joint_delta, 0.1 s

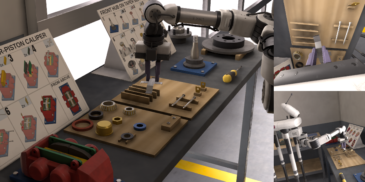R joints 67 99 -79 105 -79 98 -75, 710 -114 986, 1 0 -100, -92 -40 -1, 19. Torso joints 610. Base. Camera -45 1046 1536, 53 -75 -40, -82 -58 0

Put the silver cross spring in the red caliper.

R440507514530520504489481
